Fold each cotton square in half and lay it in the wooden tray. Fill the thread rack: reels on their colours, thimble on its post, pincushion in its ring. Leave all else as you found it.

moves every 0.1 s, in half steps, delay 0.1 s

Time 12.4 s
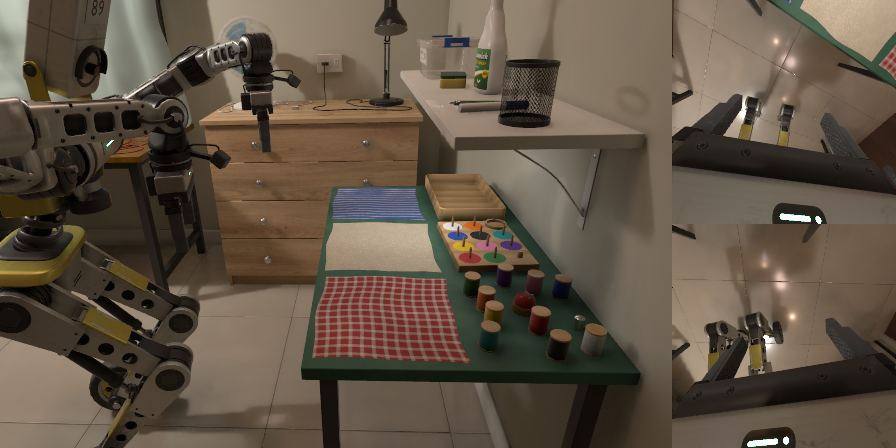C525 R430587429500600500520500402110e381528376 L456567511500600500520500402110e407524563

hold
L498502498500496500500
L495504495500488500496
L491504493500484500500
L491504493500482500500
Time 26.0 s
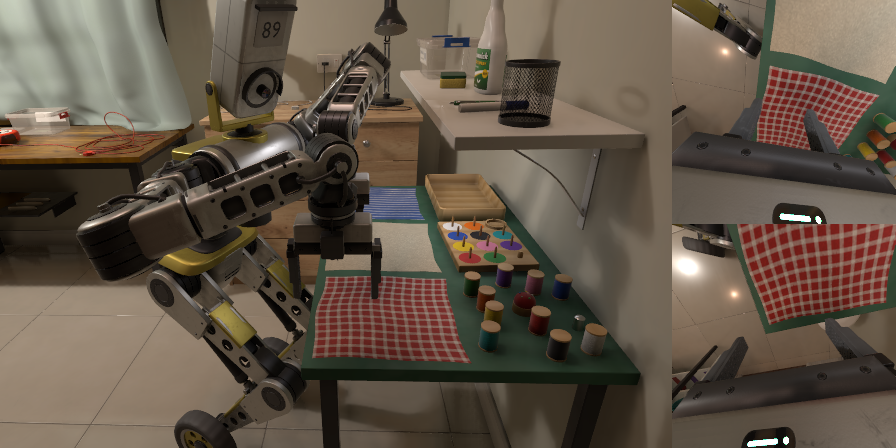C525 R499598393500600500600500495098e432562374 L502598440501600500600499494059e519524508

R530522501500498500488 L530522501
R538528500 L540528500500500500500
R545532499500500500487 L549532499
R549534499 L551534500
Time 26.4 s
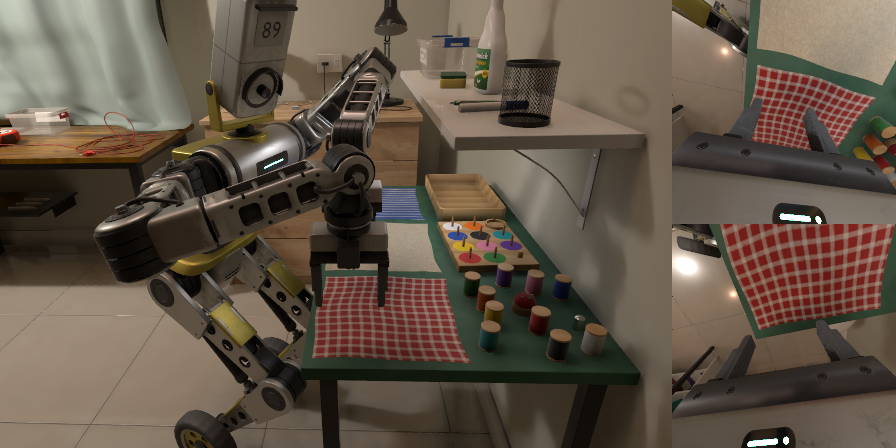C525 R507604393500600500600500495073e439564375 L510604440500600500600500495059e523528508

R546534501500500500491 L548534501
R542534501 L544534501
R536534500498500498496 L538534500
R526532500 L526532500
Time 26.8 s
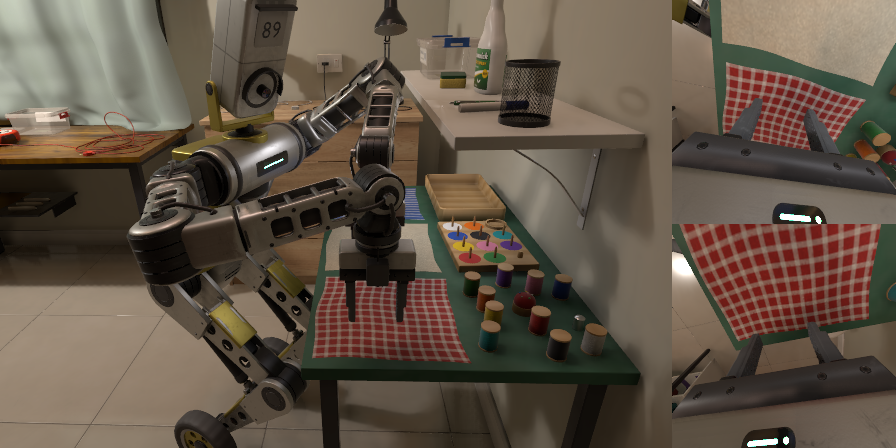C525 R516611393500600500600501495060e447566377 L519611440500600500600500495059e528533508

R516530500 L516530500
R508528499500500500500 L508530499
R502528500 L502528500
R498524500 L500524500
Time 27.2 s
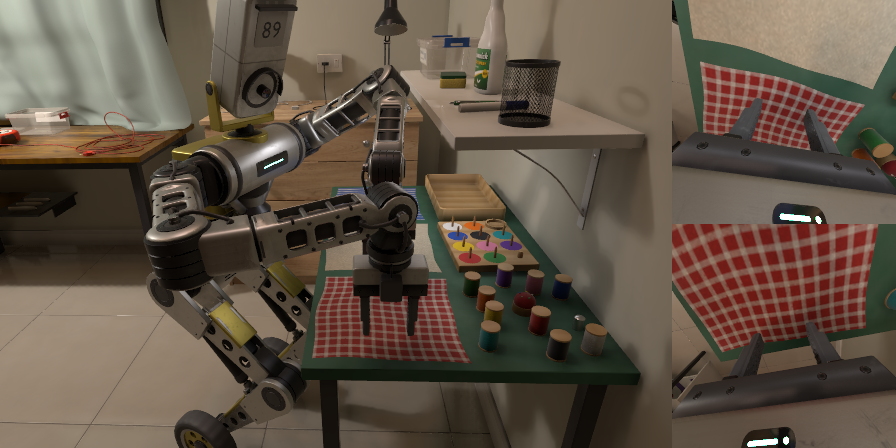C525 R519617393500600500600500495060e449569377 L522617440500600500600500495059e529537507

R498518500 L500518500
R500514500 L500514500
R500510500e498496500 L498510500
hold
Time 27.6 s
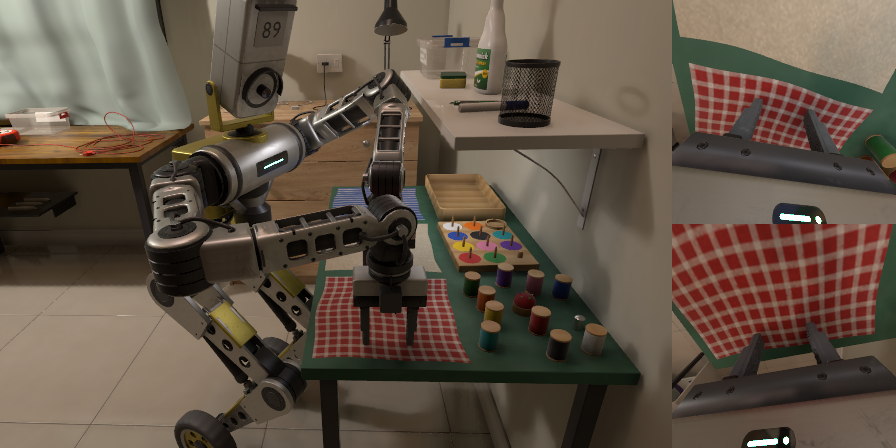C525 R519621393500600500600500495060e448570377 L522621440500600500600500495059e530538506

L500500500
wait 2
L500500500
R500502500 L500504500
R500504500 L500506500
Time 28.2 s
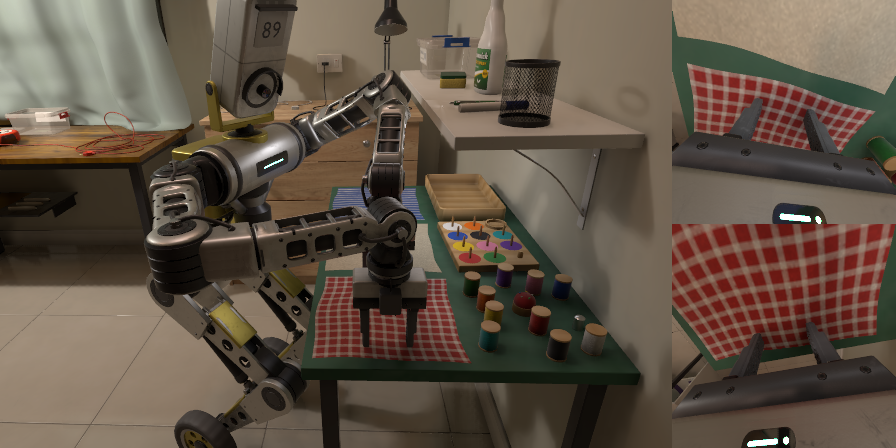C525 R519622393500600500600500495060e448570377 L522622440500600500600500495059e530538506

R500504500 L500508500
L500506500
R500504500 L500506500
hold
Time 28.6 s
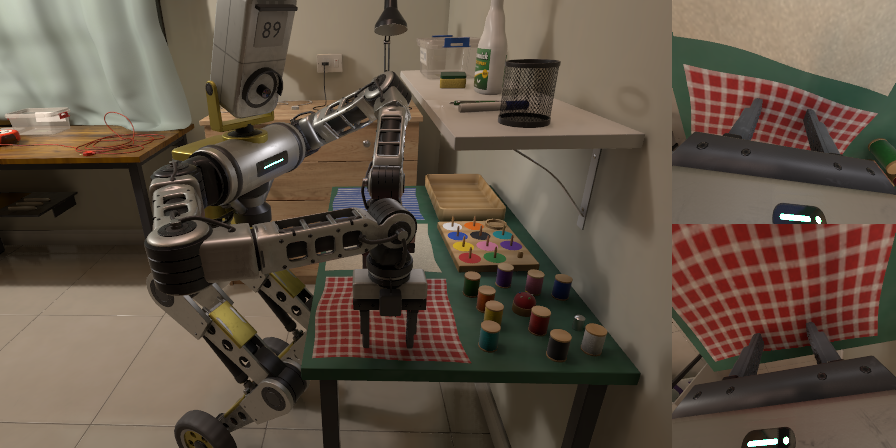C525 R519622393500600500600500495060e448570377 L522623440500600500600500495059e530539506

R500504500
L500504500
R500502500
R500502500
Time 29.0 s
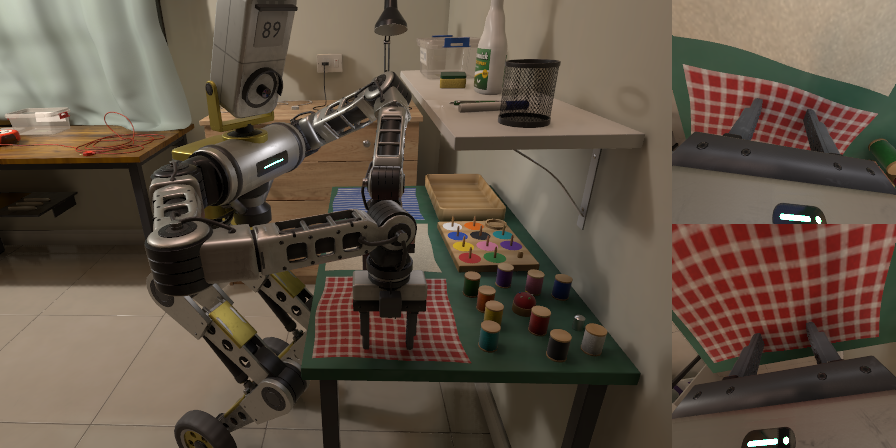C525 R519623393500600500600500495060e448570377 L522623440500600500600500495059e530539506

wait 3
R500502498
R502504498
R500504500
R500506500
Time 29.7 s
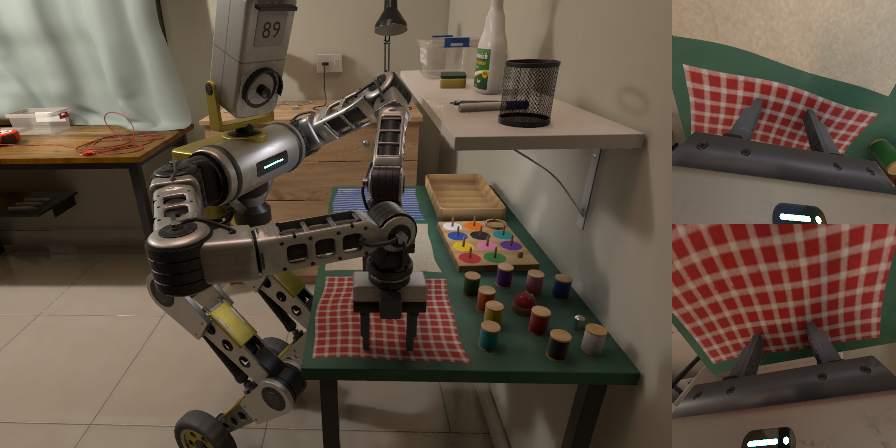C525 R519623393500600500600500495060e448570377 L522623440500600500600500495059e530539506

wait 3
L500506500
R500506500500500500490 L500504500500500500493
R500506500500500500490
hold
R500506500500500500503
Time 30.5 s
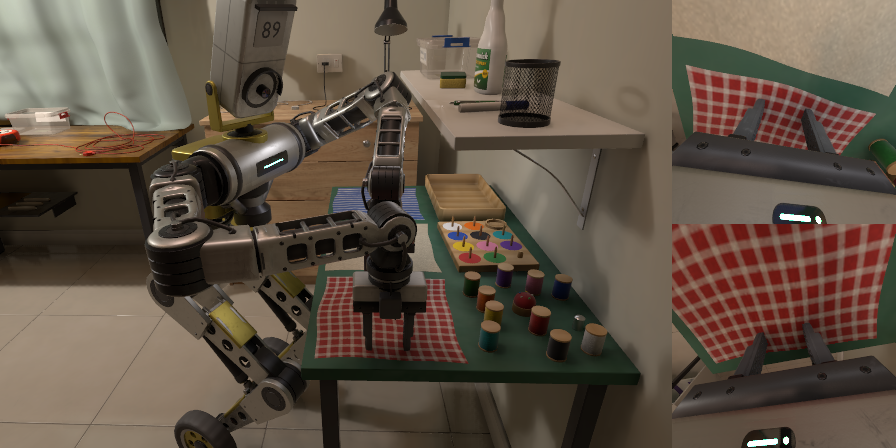C525 R519623393500600500600500495051e448570377 L522623440500600500600500495053e530539506

R500506500500500500496 L500506500500500500493
L500504500
R500506500500500500494
hold
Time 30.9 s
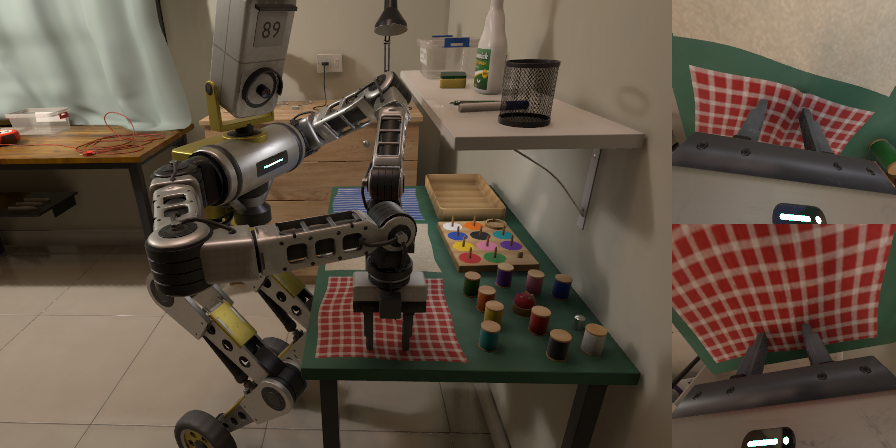C525 R519623393500600500600500495047e448570377 L522623440500600500600500495046e530539506

R500504500500500500493 L502504500500500500494
hold
hold
L500506500
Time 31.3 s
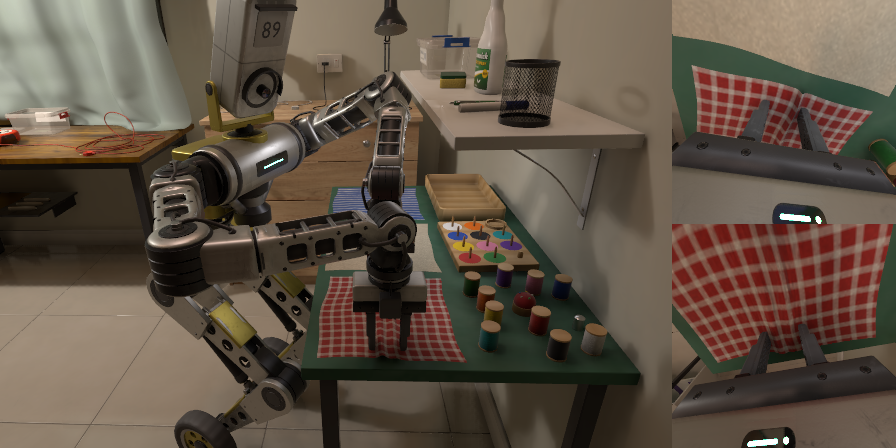C525 R519623393500600500600500495040e448570377 L522623440500600499600500495041e530539506

R502506500500500500494 L500506500502500500493
L500504500
hold
hold
R500506500500500500494 L500506500500500500494
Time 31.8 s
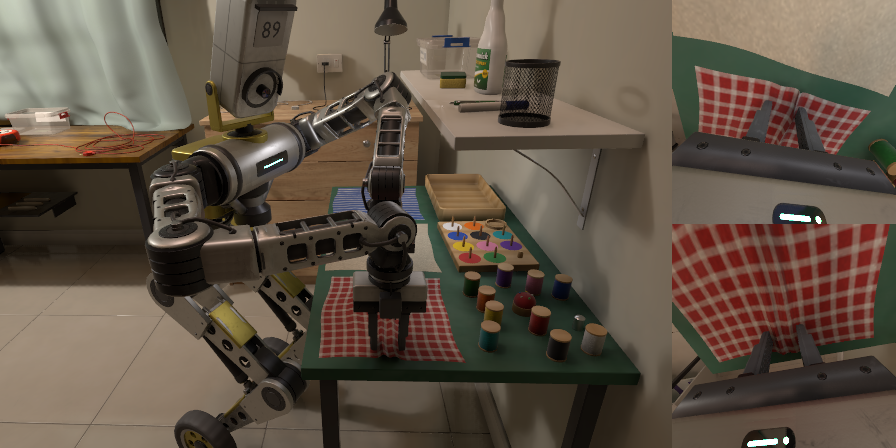C525 R519623393500600500600500495034e449570377 L522623440500600500600500495034e530539506

R500504500
L500504500
R500506500
R500506500500500500493 L502504500500500500493
hold
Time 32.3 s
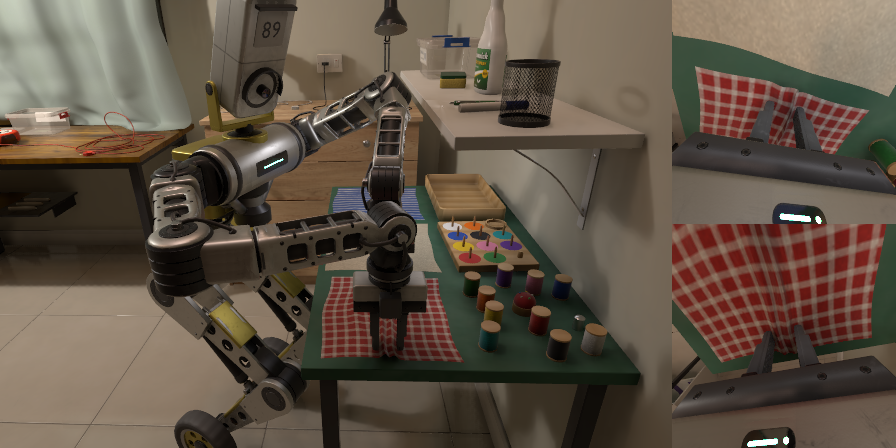C525 R519623393500600500600500495023e449570377 L522623440500600500600500495022e530539506

hold
hold
R500506500502500500494 L500506500500500500494
hold
hold
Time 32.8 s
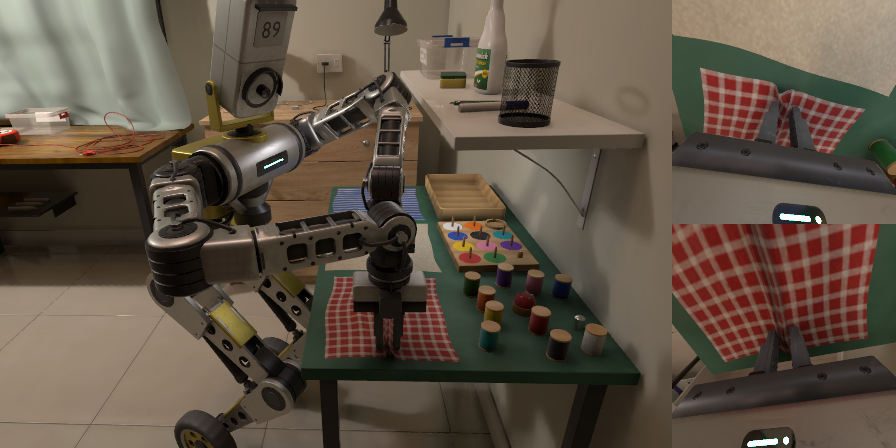C525 R519623393500600500600500495017e448570377 L522623440500600500600500495017e530539506

R500508500 L500504500
R500508500500500500493 L500504500500500500494
hold
hold
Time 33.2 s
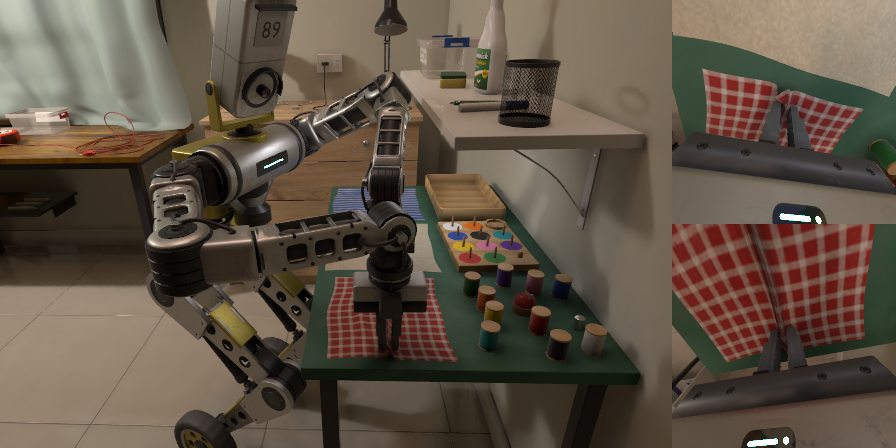C525 R519623393501600500600499495011e448571377 L522623440500600500600500495011e530539506

L502504500
R498508500500500502497 L502504500500502500496
R498508500500500502497
L500504500502500500504
L500506500
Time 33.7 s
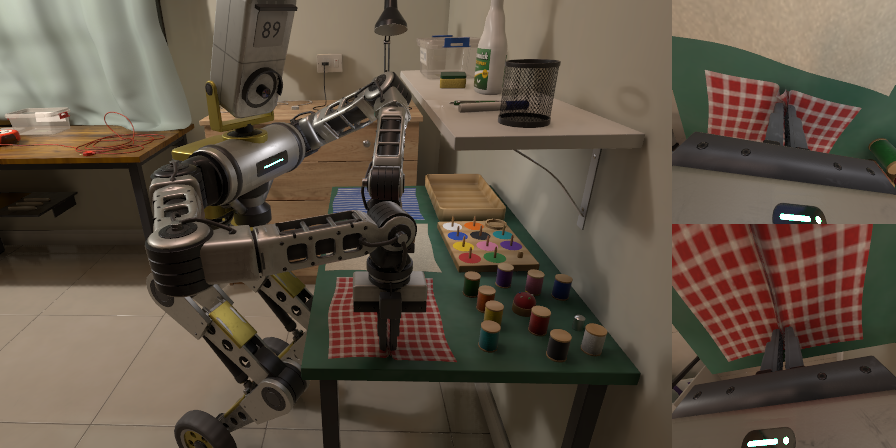C525 R519623393500600500600500495006e449570377 L522623440500600500600500495006e530539506

R500508500500500500495 L500506500500500500495
hold
hold
L500504500
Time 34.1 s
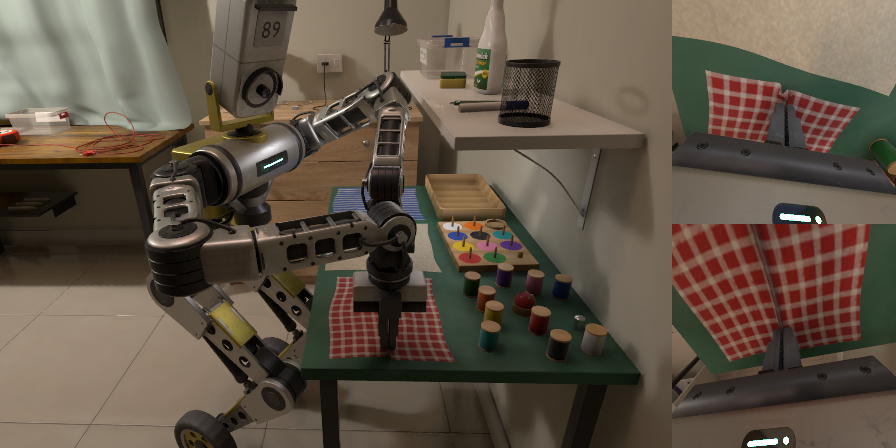C525 R519623393500600500600500495002e448570377 L522623440500600500600500495002e530539506

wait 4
R500504500 L500502502
R498500500502500502500 L500496502
R498490500 L500486502
R498478498 L500476500
R498468500 L500470500
R498466500 L498468500
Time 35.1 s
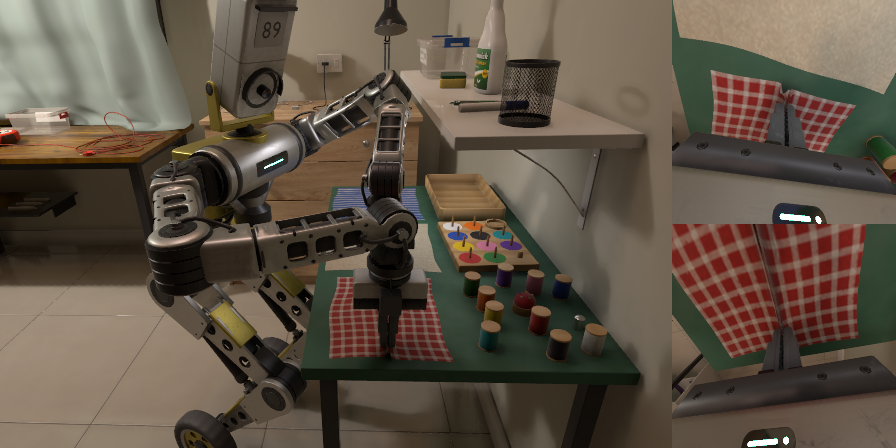C525 R518619393499600501600501495002e448569377 L522619440500600500600500495002e530537507

R498466500 L498466502
R498464500 L498464502
R498464500 L498464500
R498464500 L498464500
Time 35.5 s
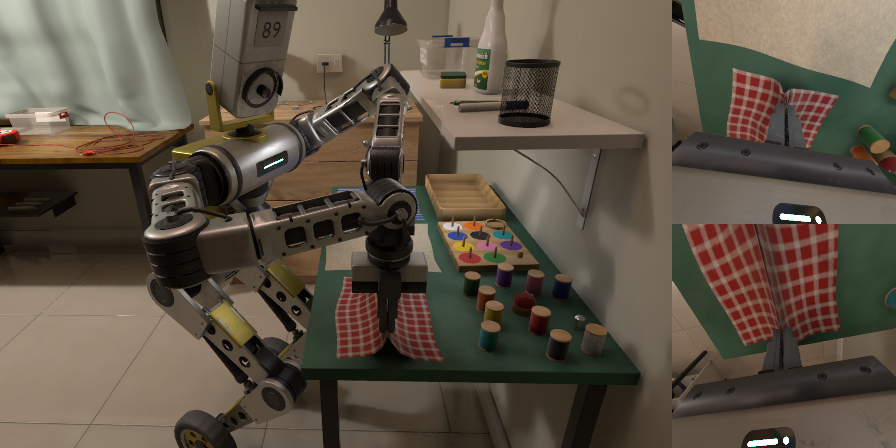C525 R518612393500600500600500495002e448566377 L522612440500600500600500495002e529534509

R498466500 L498466502
R496464501 L495464503
R493462503 L493462505
R491462507 L491462507
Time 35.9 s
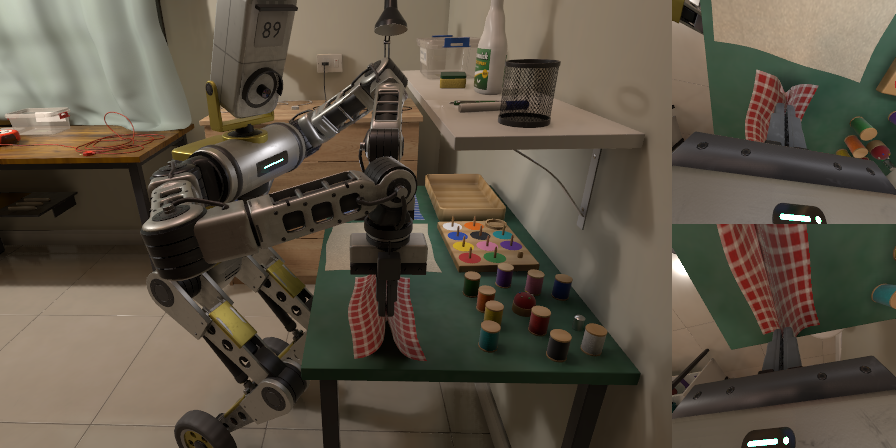C525 R517604393500600500600501495002e449563378 L521604441500600500600500495002e527531511

R489462508 L488462510
R486464512e494478501 L486464514
R486470522 L488470522
R491476531 L491476533
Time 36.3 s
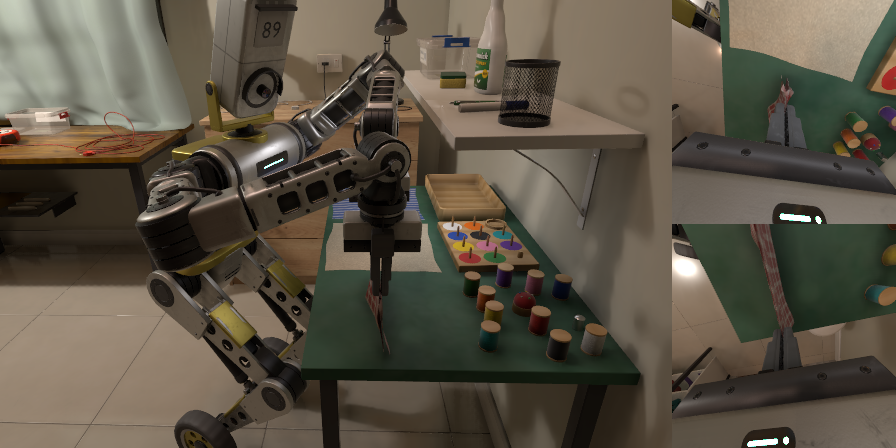C525 R515596396500600500600500495002e447559378 L518595443500600500600500495002e526526515

R495484544 L493486545e502478541
R496492554 L496492554e503478547
R495498560 L497496560
R496498562 L496498562
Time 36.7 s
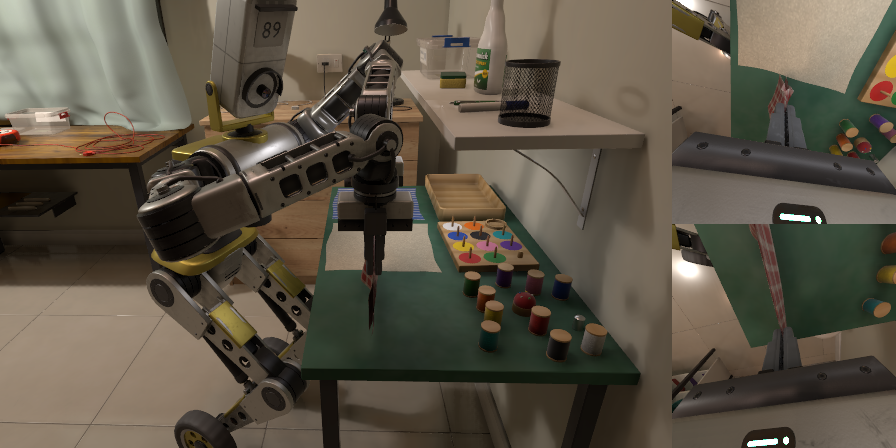C525 R513593408500600500600500495002e450558379 L517592455500600499600500495002e527522525

R498498562 L496500562
R498498562 L498498562
R496500562 L496498562
R496500562 L496498562
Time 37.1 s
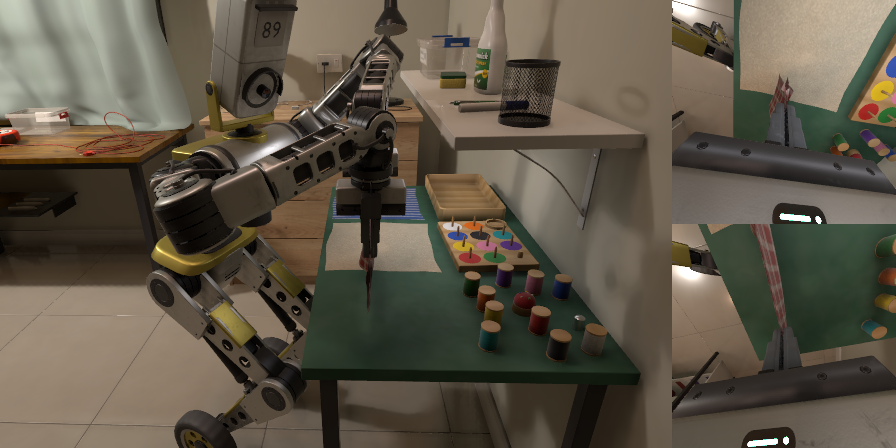C525 R513593420499600500600501495002e456556382 L516592467500600499600500495002e529520538

R498498562e526488516 L496498562
R498498562e529484521 L496498562
R496500562e529486521 L496500564
R496500562 L498500562
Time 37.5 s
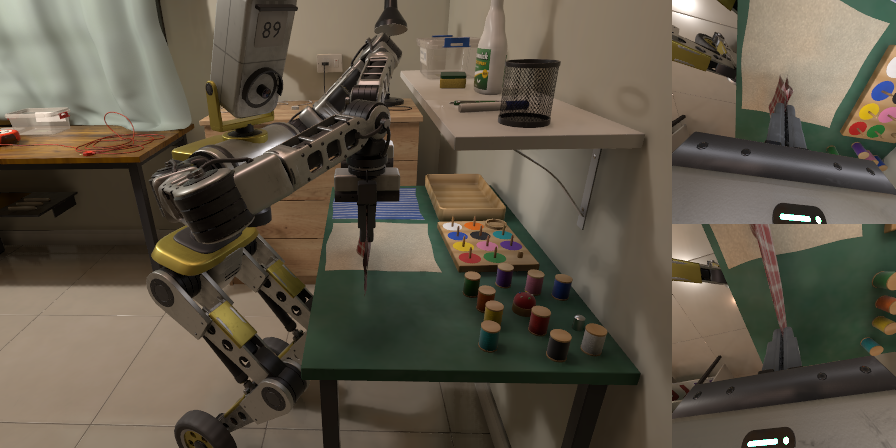C525 R512592433499600500600501495002e462554386 L515592481500600499600500495002e529520552

R497500556 L497498556
R499500546 L497498546e491504545
R499500532 L499500532e491502531
R499500520 L499500520
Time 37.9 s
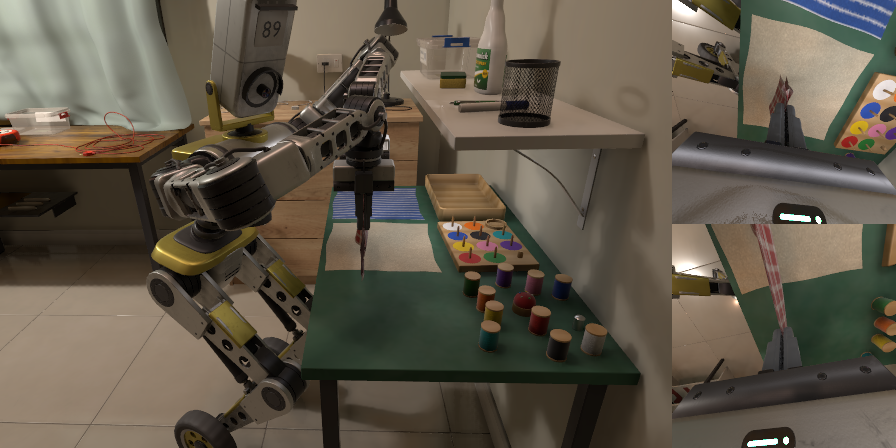C525 R512592444499600500600501495002e467552390 L515592492500600499600500495002e528521562

R500500510 L498500510
hold
hold
hold
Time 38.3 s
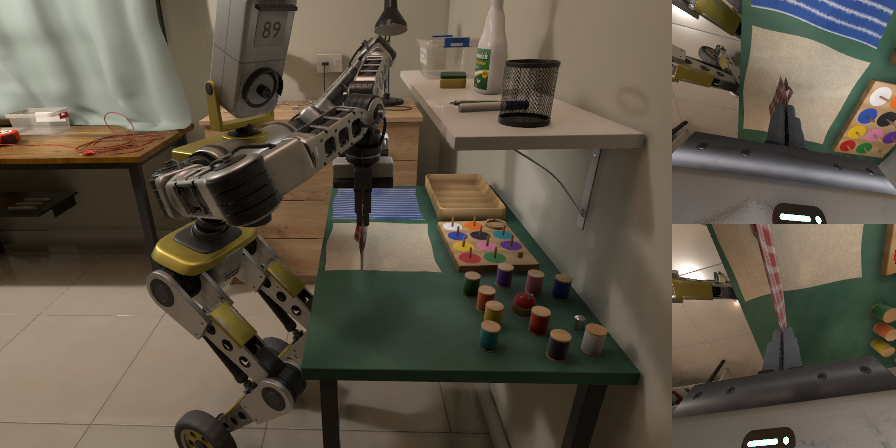C525 R512592446499600500600501495002e468552391 L515592494500600500600500495002e528522563

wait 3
R498500498 B500500502
L500500498 B500500504
R498500498500502500500 B500500505
R497500495 L501500496 B500500507
R495500493500502500500 L499500494500502500500 B500500509
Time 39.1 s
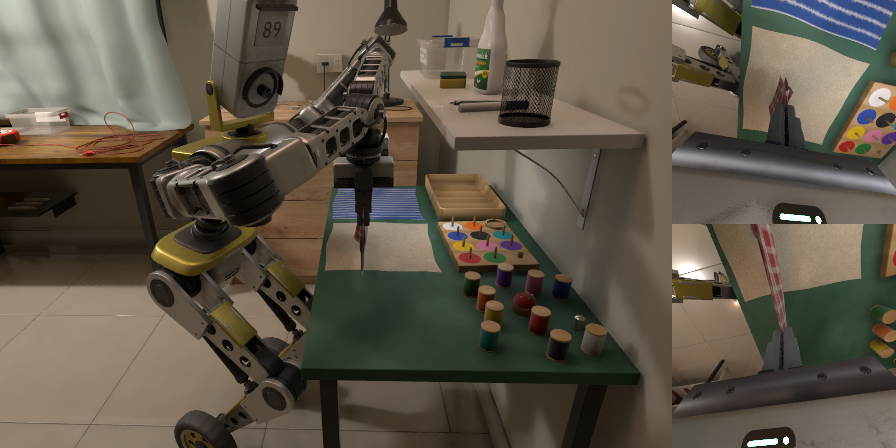C525 R512592447499600501600501496002e469552391 L515592494500600500600500496002e527521564

R495500493500502500500 L499500494500504500500 B500500511
R493500491500504500500 L499500492500504500500 B500500512
R492500489500504500500 L500500490500504500500 B500500513
R492500487500504500500 L498500488502504500500 B500500515
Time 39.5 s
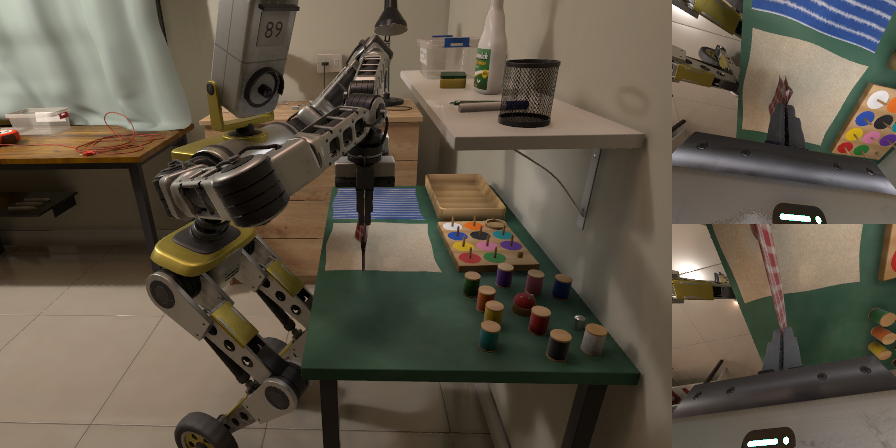C525 R513592448500600501600500497002e471552390 L515592495500600500600500497002e525521565

R490500486498506500500 L498500488502506500500 B500500516
R488500486498506500500 L500500486500506500500 B500500518
R488500484500506500500 L499500484500506500500 B500500519
R489500482500506500500 L499500482500506500500 B500500520
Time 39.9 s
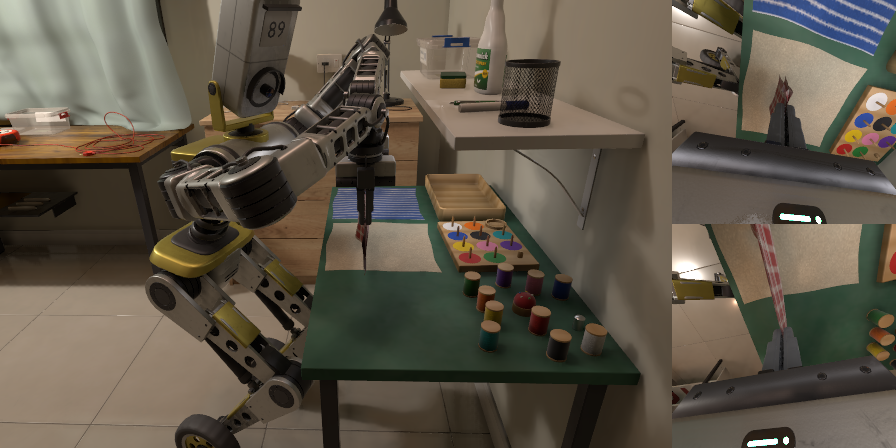C525 R513592449500600500600500498002e474553390 L515592496500600500600500498002e523521566

R485500479500508500500 L499500482500508500500 B500500521
R485500479500508500500 L499500480500508500500 B500500522
R485500479500508500500 L497500477500508500500 B500500522
R483500477500508500500 L497500477500508500500 B500500523
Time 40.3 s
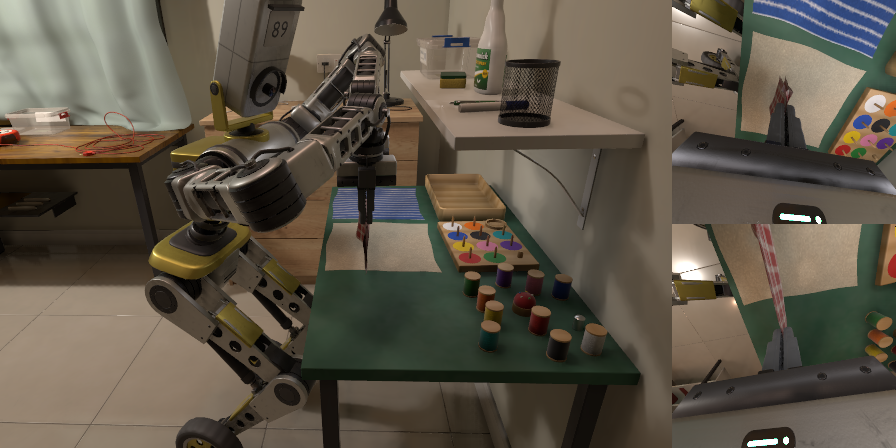C525 R514592449500600501600500498002e478553389 L515592497500600500600500499002e520520566

R483500477500508500500 L497500477500508500500 B500500523
R483500477500510500500 L497500477500508500500 B500500524
R484500475500510502500e474498482 L498500475500510500500 B500500524
R484500475500508502500e473496482 L498500475498510500500 B500500524
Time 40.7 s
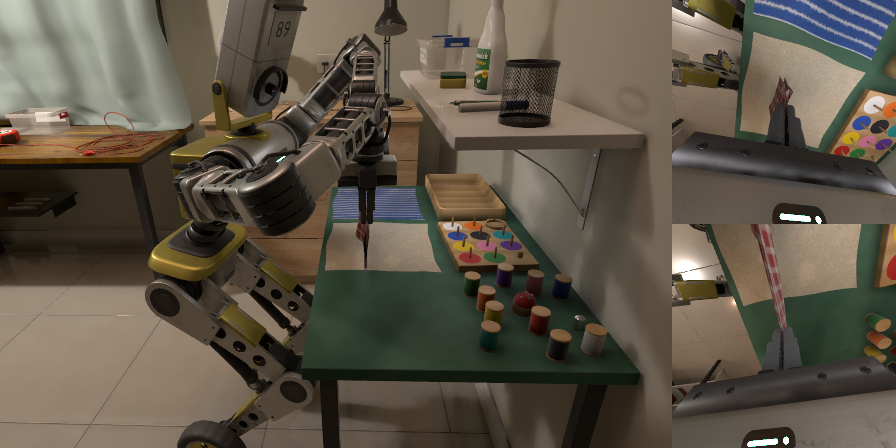C525 R514592449500600501600500499002e481554387 L515592497500600501600500499002e517520567

R482500475498508500500 L500500476498508500500 B500500524
R482500475498510500500 L498500475500510500500e502496474 B500500524
R482500475500510500500 L498498475500510500500e502494474 B500500523
R484500475500510500500 L498500475500508500500 B500500523
